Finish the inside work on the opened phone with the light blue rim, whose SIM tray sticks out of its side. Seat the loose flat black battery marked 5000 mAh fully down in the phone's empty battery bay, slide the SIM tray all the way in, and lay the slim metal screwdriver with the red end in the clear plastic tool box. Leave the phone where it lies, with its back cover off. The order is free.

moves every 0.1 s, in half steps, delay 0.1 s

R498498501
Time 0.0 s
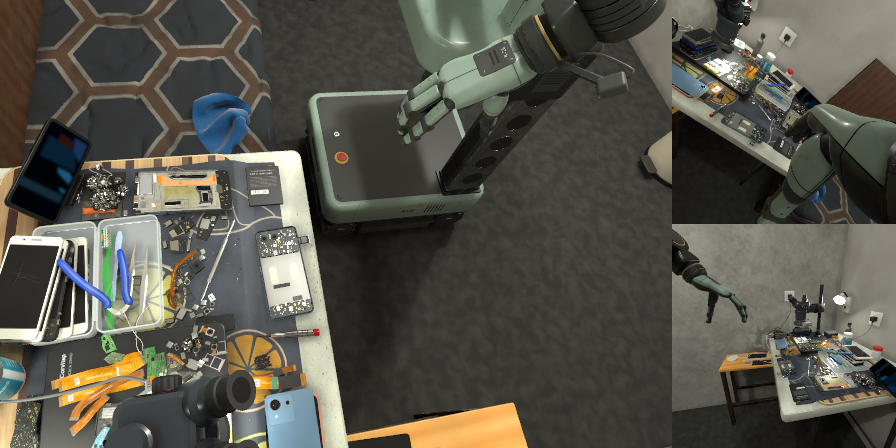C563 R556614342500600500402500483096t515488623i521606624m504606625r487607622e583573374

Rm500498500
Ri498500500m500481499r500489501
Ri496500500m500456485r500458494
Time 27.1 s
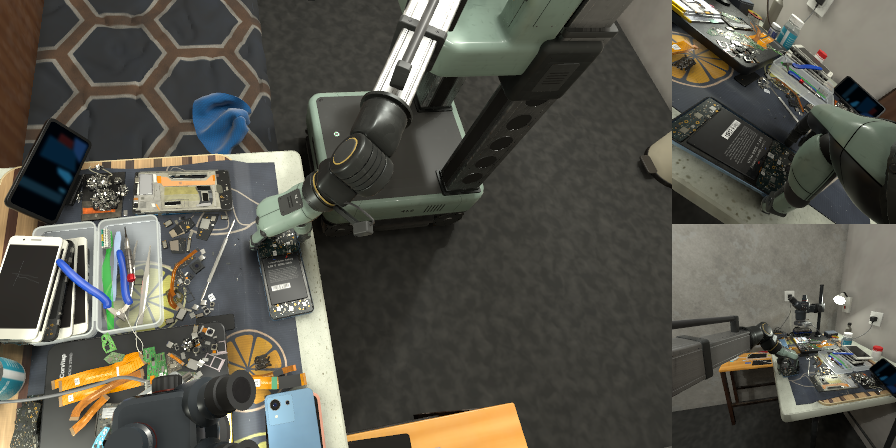C563 R501679326496600499403496475049t515504625i515591627m506544567r490542560e538627359

Rt501506500i501497500
hold
R498498501t500503500i500498500
Rt500499500i500500501
R498486501t500501500i500499500
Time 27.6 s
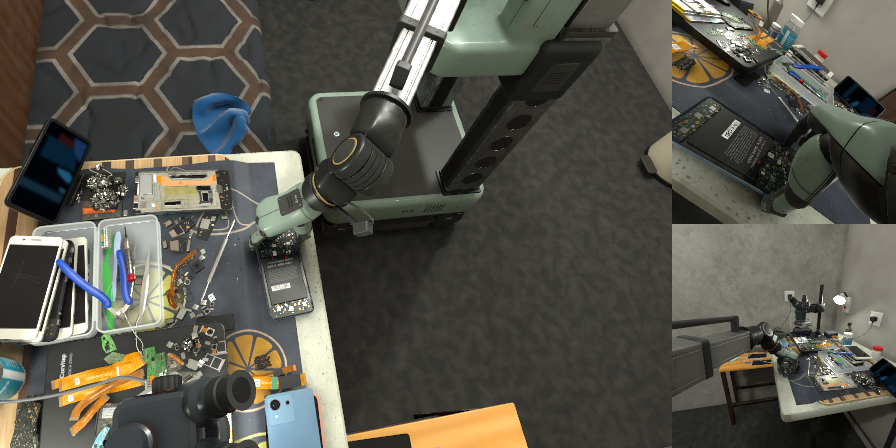C563 R501679325496600499403496475048t515504625i515591626m506544567r490542560e538627359

R498470501t500501500i500499500
R499448504t500500501i500500499
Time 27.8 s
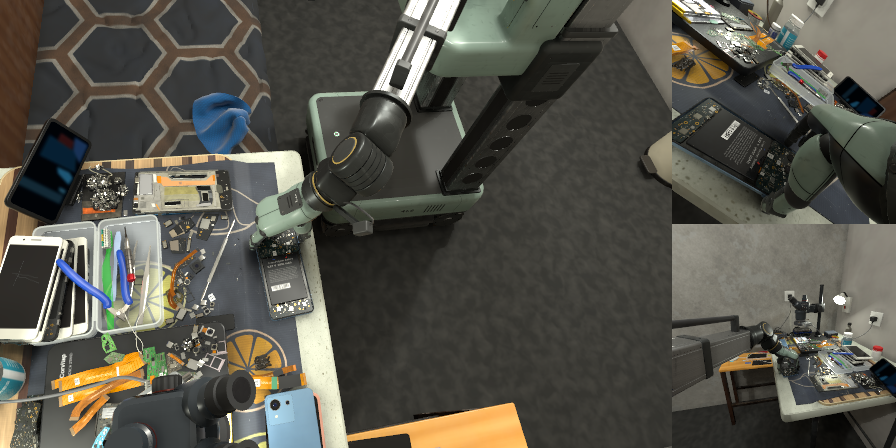C563 R501679325496600499403496475048t515504625i515590626m506544567r490542560e538627359

R502426507t500494500i500506500m500500503r500499502
R509414521t500489500i500511499m500500505r500499504
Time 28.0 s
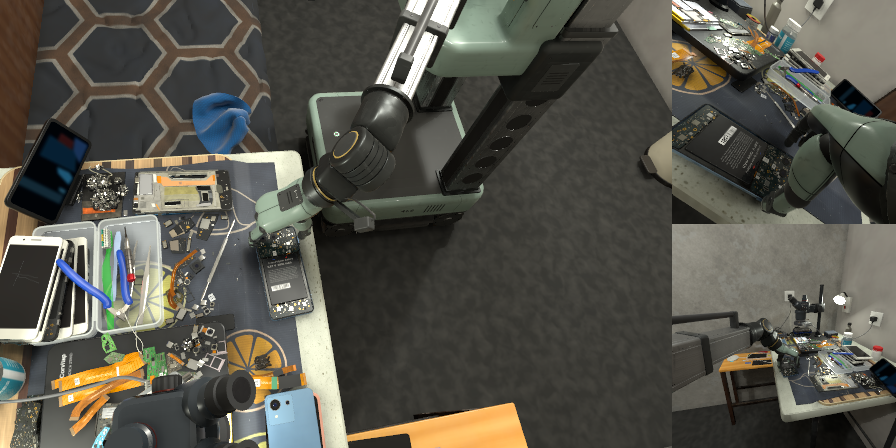C563 R501674326496600499403496475048t515504625i515590626m506544567r490541560e538624360

R520408538t500490499m500500505r500499505
R528412554m500500504
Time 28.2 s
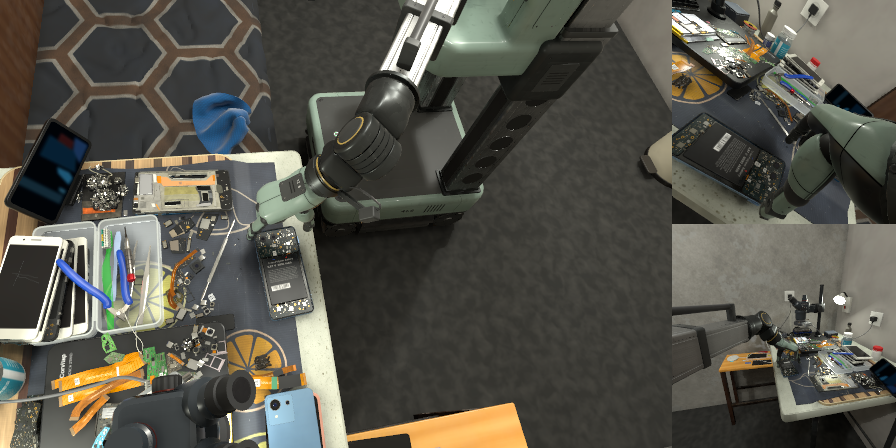C563 R502667327496600499403496475060t515496625i515598626m506543571r490540562e539618361

R531420559r500500502
R528434554r500500501
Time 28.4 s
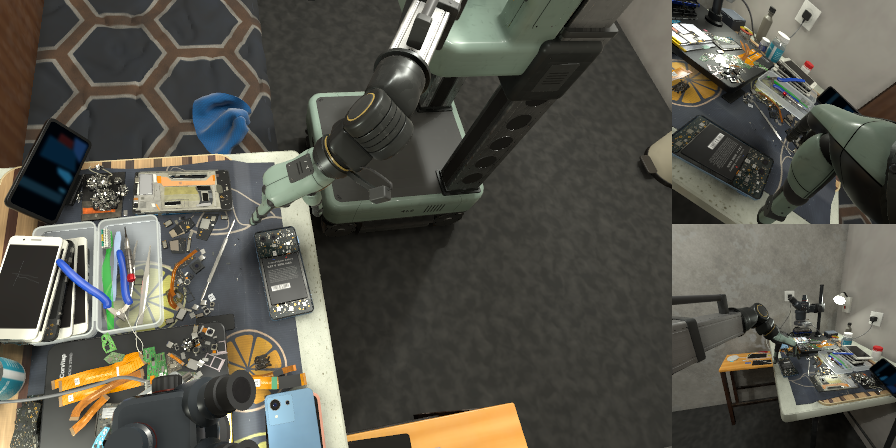C563 R505660331496600499403496475064t515493624i515601625m506543573r490540565e541612364

R522450545m500500501r500500501
R513468530
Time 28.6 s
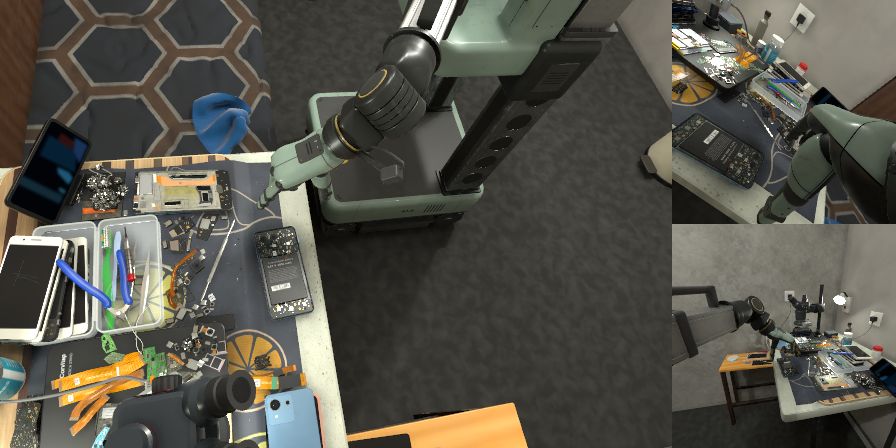C563 R507655336496600499403496475064t515493624i515601625m506543574r490540565e543607369

R506482518
hold
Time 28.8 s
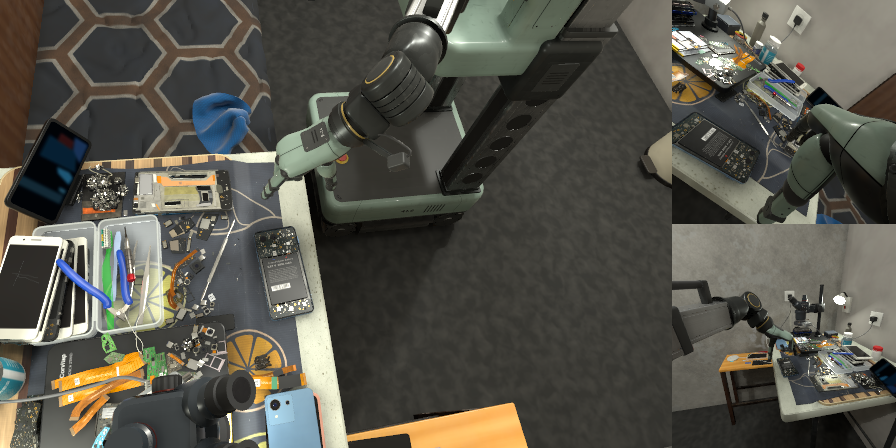C563 R508653338496600499403496475064t515493624i515601625m506543574r490540566e545605372

hold
hold
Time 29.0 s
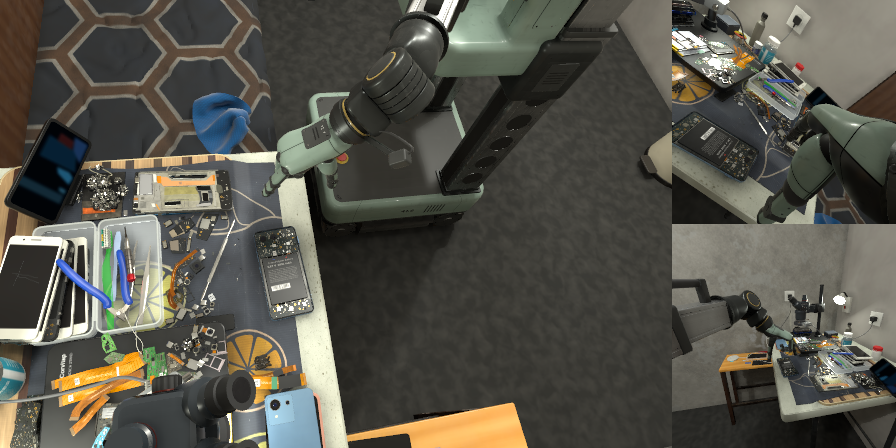C563 R508652338496600499403496475064t515493624i515601625m506543574r490540566e545604373

hold
hold
